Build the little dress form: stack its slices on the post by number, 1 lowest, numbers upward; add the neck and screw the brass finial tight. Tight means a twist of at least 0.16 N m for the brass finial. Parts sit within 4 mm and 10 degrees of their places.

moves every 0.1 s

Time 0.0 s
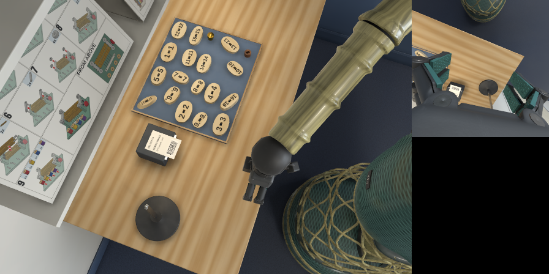C571 R537758308501600500472500404112e615650385

hold
R500498500
R500494500e500494500
R500487500e500487500
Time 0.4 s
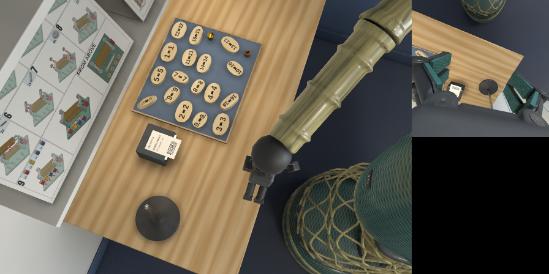C571 R537756309501600500472500404112e615649385

R500482499e500481500
R500477499e501479500
R500474500e502478500
R501475500e502478500
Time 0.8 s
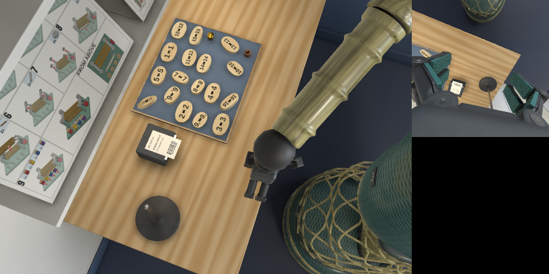C571 R537746308501600500472500404112e616640385

R501478500e500479500
R500480499e500479500
R500480500e500480500
R500480500e500480500
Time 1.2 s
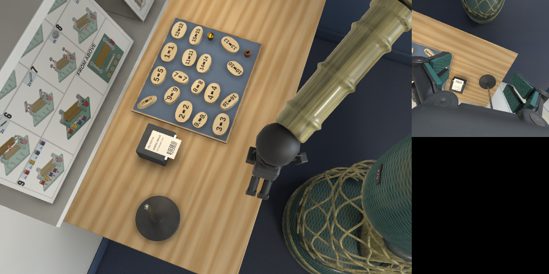C571 R537737308501600500472500404112e616631385

R500480500e500480500
R500481499e499480500
R500480499e500479500
R500479500e500479500
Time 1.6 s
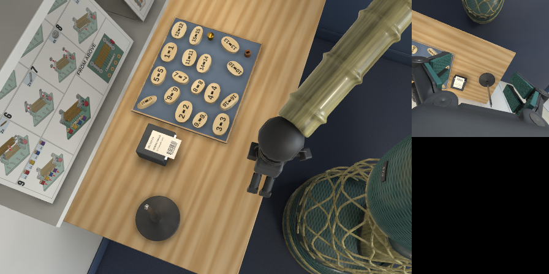C571 R537728308501600500472500404112e616622385

R500479500e500479500
R500479500e500479500
R500479500e500479500
R501481500e500480500
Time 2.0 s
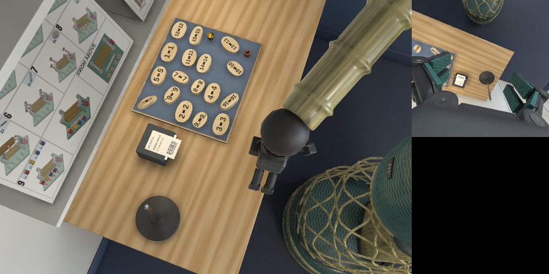C571 R537719308501600500472500404112e616613385

R501484500e498481500
R500490500e497485499
hold
hold
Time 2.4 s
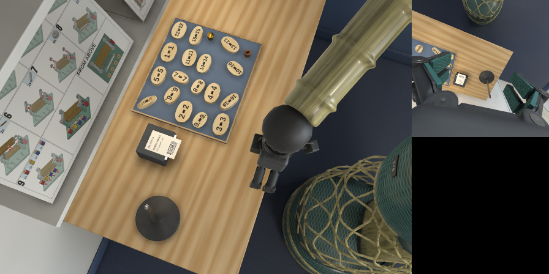C571 R537716308501600500472500404112e615607384

hold
R500498500
hold
R500499499
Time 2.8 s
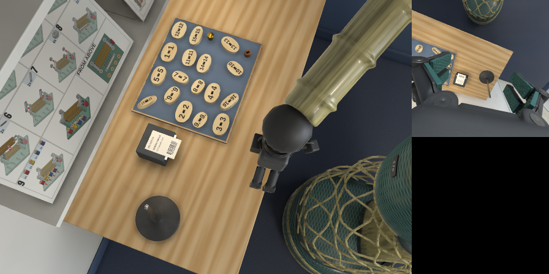C571 R537716309501600500472500404112e615607385

R500500498
R501500497499500500500
R502501494497499499500
R502502492495499499500
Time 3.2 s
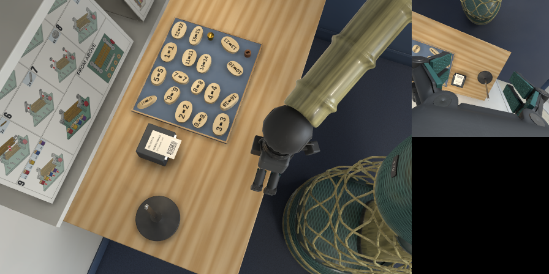C571 R537716307501600497472498404112e614608385

R502503489493499498500
R504503486492498498500
R504502483491498498500e493507510
R505501481489498498500e492508511
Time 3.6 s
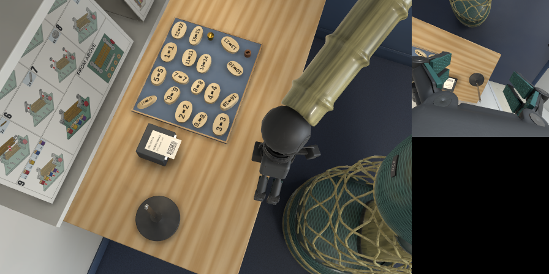C571 R539717300504599485474487404112e611611389

R506501479488498497500e489511515
R506500478486498497500e487513517
R505499476484499497500e487515519
R505496475483499497500e486517521
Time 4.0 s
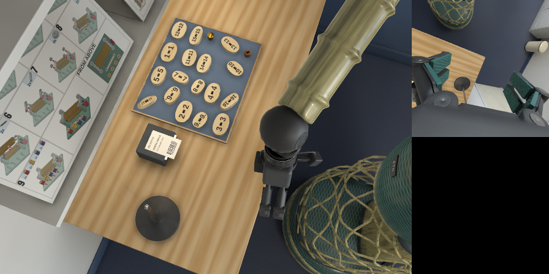C571 R541717290509593465476468408112e607615396

R506494474483499497500e485520523
R505491473482500497500e485521524
R504488475480501496500e485523526
R503485476479501496500e485525527
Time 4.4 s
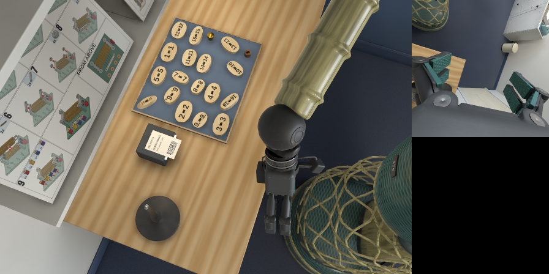C571 R543713279513580442473446420112e600624405

R501482478478502497500e484528529
R498479480478504497500e485531530
R495476483478506497500e486532530
R492475487478506497500e486535530
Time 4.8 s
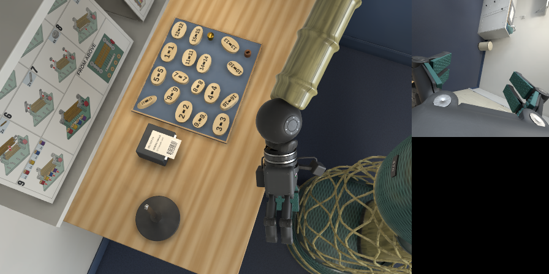C571 R542703271511558419466426442112e594635416

R489473492478508497500e487537531
R486474497479509496500e488539531
R483474502480511495500e490540530
R479475507480512495500e491543531
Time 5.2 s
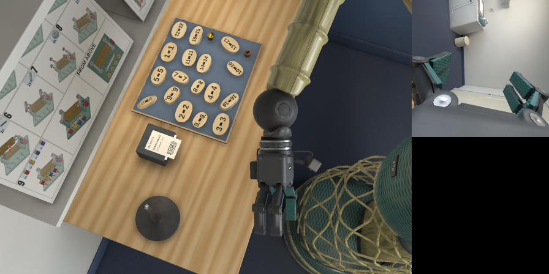C571 R535692270501532405455415472112e590650428

R476476512481513495500e493544531
R474479517483514495500e495545530
R472484523484515494500e497546529
R470488528485516493500e500547530
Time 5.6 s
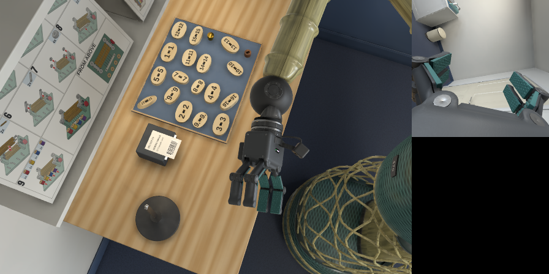C571 R523684278482509402445416503112e588667440

R469493532487516492500
R470499536489516491500
R471504539491516490500
R472509541493516489500e509544524
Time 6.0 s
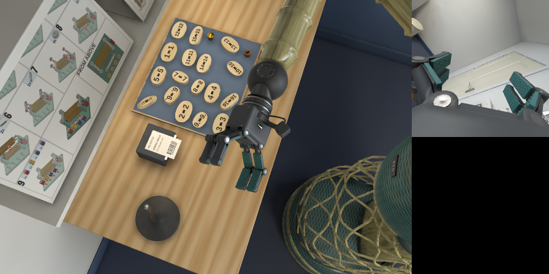C571 R510684294459500409438427528112e590685451

R474514542494516489500e510544522
R475522545496516487500e512547522
R479526547497514487500e514545520
R484529544498512487500e516541519
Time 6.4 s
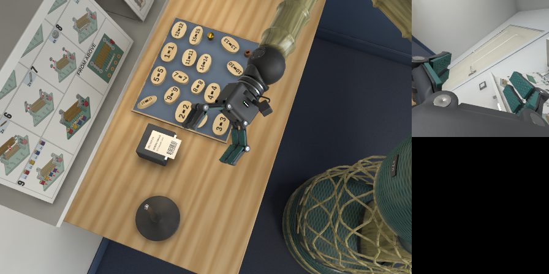C571 R501694313441504419433441545112e596703460

R488532543499512486500e518538518
R493534541501510486500e519535516
R497536539502509486500e520534516
R500538538502508486500e520531513
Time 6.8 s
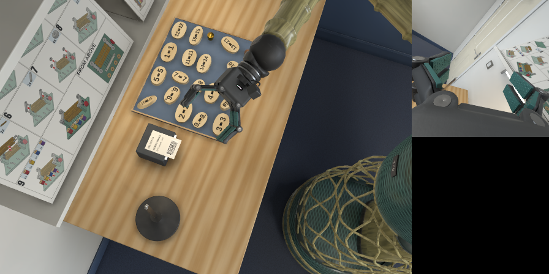C571 R499709331433519429430455555112e604718468

R504537536502506486500e522528513
R508538533503504486500e523526513
R512536531503503486500e522523510
R514535529503503486500e522521510
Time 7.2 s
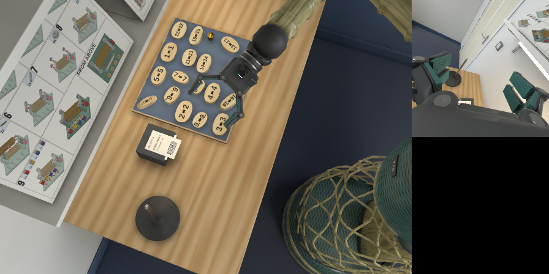C571 R503725346434535434425468558112e614730473

R516533526503502487500e521519508
R518532523503500488500e521517508
R519529522503499488500e521513508
R520528519503499489500e519514506
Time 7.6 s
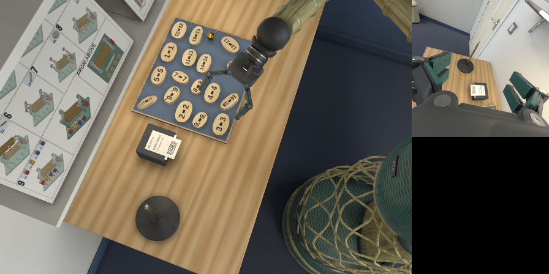C571 R511739356441549436420480557112e624737477

R520524517502499489500e518512505
R520522515502498490500e517509505
R519519514502497491500e515508504
R519516512502497492500e515510504
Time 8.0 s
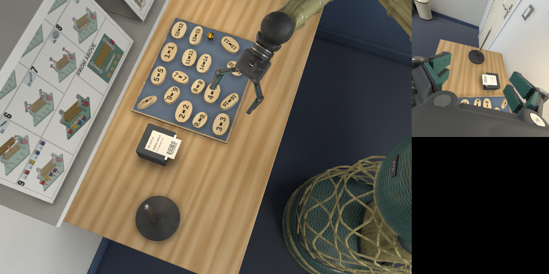C571 R520748363451558435416490554112e632742480

R518515510502498493500e513507503
R516513508501498493500e513505504
R514511507501498494500e509503502
R512508506501498495500e507504501
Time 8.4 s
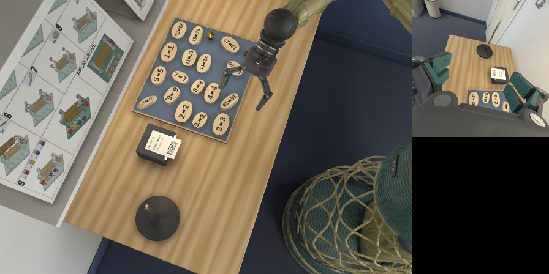C571 R527753367458564435414496552112e638745481

R511507505501498496500e507504501
R509505503500498497500e506502501
R506504502500499498500e503501500
R503502501
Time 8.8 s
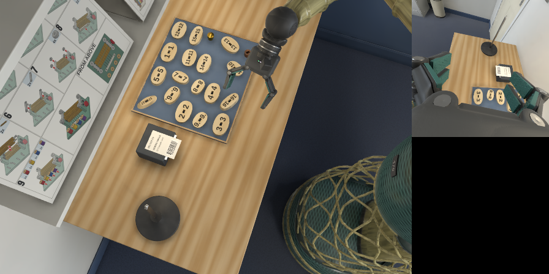C571 R530756368462565434413500550112e641746482

R501501500
hold
hold
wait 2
B502500500
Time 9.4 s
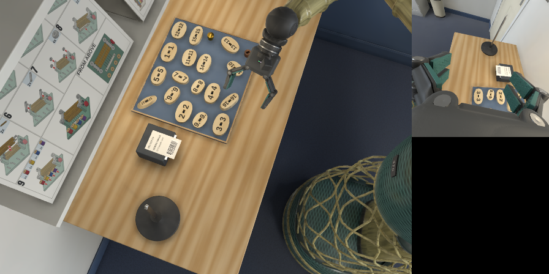C571 R530756368462565434413500550112e641746482

B512500498
B527500495
R496502501500499499500 B539500493
B543500493
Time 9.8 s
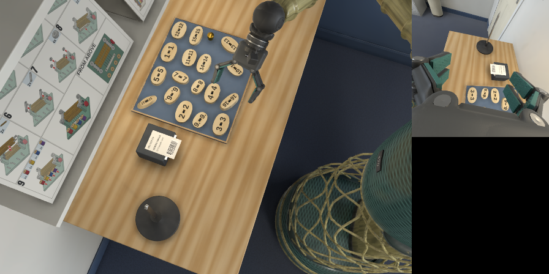C571 R519756374462565435414500551112e633746485

B537500493
B524500495
hold
hold
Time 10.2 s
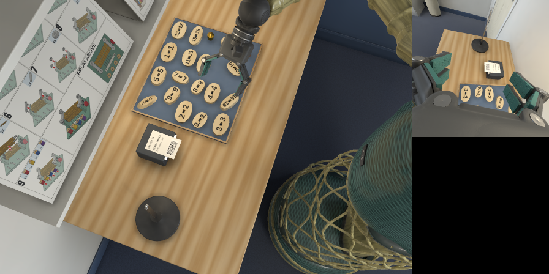C571 R512756378461565435414500551112e626746489

hold
hold
hold
hold
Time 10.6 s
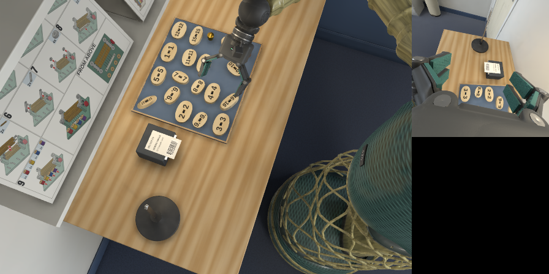C571 R512756378461565435414500551112e625746489

hold
R494505508500499500460
R487511519501499500460
R480517531501499499461
